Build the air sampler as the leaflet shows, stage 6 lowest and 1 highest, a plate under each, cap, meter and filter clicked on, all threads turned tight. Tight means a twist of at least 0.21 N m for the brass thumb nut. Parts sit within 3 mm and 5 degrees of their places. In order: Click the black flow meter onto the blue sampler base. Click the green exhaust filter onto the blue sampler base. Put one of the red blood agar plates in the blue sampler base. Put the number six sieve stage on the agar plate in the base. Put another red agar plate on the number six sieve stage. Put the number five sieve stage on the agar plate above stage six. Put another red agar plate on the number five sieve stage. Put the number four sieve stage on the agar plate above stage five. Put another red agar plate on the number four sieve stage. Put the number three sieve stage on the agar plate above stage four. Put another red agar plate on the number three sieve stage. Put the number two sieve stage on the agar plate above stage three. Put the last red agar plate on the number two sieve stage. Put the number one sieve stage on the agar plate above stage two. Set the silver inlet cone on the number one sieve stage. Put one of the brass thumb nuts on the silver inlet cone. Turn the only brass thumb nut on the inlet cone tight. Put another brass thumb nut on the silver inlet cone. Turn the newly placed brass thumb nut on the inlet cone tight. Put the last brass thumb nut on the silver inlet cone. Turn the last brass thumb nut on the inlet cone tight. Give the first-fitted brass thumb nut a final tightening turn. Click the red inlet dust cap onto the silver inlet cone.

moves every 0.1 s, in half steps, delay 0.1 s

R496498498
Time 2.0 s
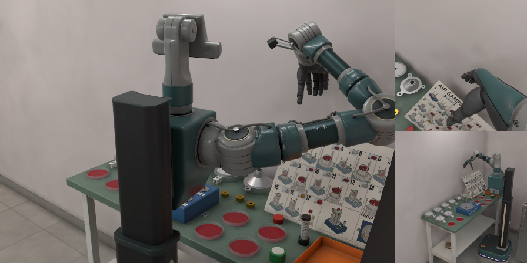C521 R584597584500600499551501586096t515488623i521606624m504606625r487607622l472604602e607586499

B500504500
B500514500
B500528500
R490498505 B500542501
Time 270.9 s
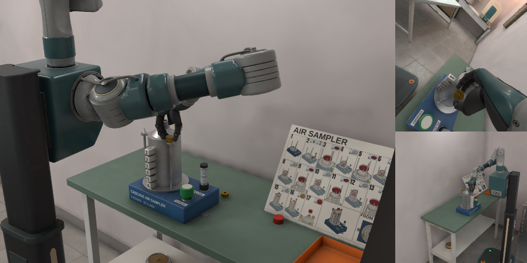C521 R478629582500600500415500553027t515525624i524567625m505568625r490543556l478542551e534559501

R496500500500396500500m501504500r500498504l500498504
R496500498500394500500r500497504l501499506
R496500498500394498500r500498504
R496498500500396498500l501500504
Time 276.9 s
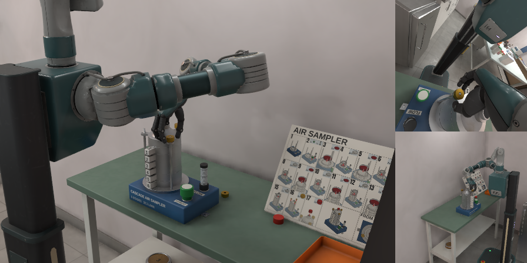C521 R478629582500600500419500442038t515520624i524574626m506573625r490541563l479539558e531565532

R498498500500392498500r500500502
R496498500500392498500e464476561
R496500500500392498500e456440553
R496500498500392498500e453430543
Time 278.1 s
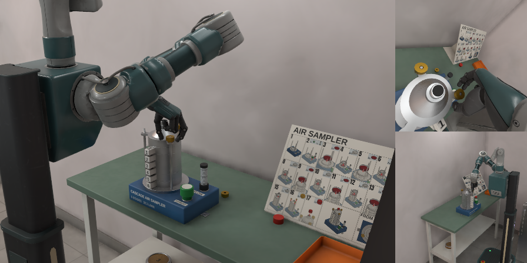C521 R478629582500600500600500493038t515520625i524573626m506573625r490541566l478539559e516543550

Rt500505500i500494500m500494500
R496500502500500500500t500505500i500494500m500495500
Rt500504499i500498499m500497499
Rt501514496i499494498m500492497r500500498l501500499
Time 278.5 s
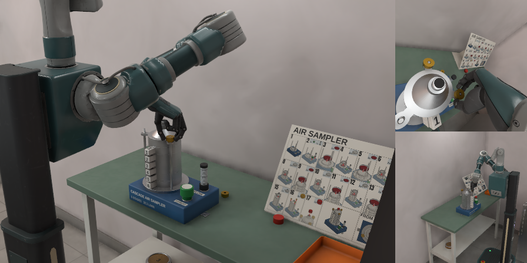C521 R478629582500600500600500505024t515527625i524566626m506566626r490541566l478539559e516543548

Rt502523491i498490496m499488494r500500497l501500497
Rt503526490i498488496m499486494
R496498498t502523492r500500497
R496498496t502524491i498488496m500484494r500500497l500500498
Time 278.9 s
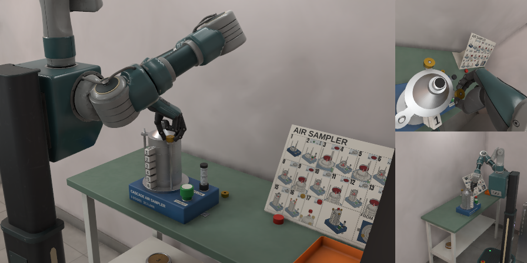C521 R478629582500600500600500505019t516530624i524564625m506566625r490540563l479539557e516543548

R496500494500506500500t502525490i498487496l501500498
R494500494500538500500t502529488i498486495m500482492r500500497l501501498e489500517
R494500496500576500500t502531487i497484495m499481492l500501498
R494500496500600500500t502533485i497483494m498480491r500500497l500500498
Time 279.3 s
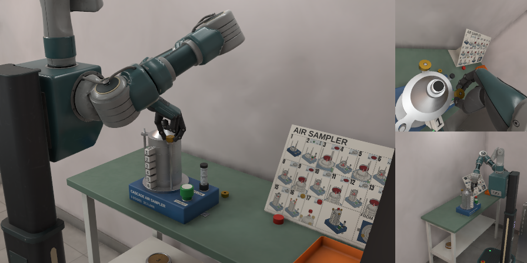C521 R478629582500600501600500495019t516531624i524564625m507565626r490540561l479540555e515543550

R494500496500604500500l500500498e497518518
R494500496498604502500t501531487r500501498l500501498
R492500497498604502500t501529487i497484494m500481491
R492500497500606502500t500528489i497485495m501482492r499501499e515516489
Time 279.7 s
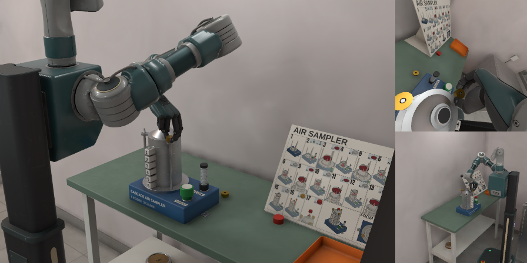C521 R478629582501600500565500424018t516531624i524564625m505565625r491541558l479541552e514546554

R492500497500606502500t500527489i497486495m501483492r499501499l500501499e521512479
R492500499500604502500t500526490m500484493e528514468
R492500501500604502500t500525491i497487496m499485494r500501499e531516460
R492500501500594502500i497488496r500502499e531512456
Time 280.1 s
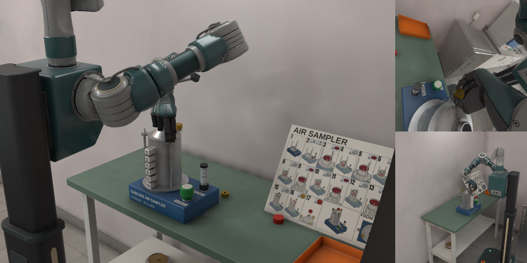C521 R478629582501600500505500400019t516530624i524564625m507565625r490542557l478542551e518549550

R492500501500582502500t501524491m500486494e529510454
R492500501500576502500t502523491i498489496e527508452
R492498503500574502500t502523492i498489497m499487495
R492498503502574502500t503525491m499486494
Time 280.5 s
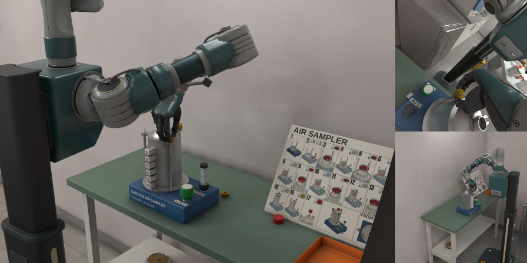C521 R479629582500600499441499419019t513529624i524563625m507564625r490543556l478542551e524550541

R492498503502574500500t505527490i497489497m499485494
R494498502500564500500
R494498502500554502500t506526491m499486494
R494500504502548502500t507525491i498490496m499487494
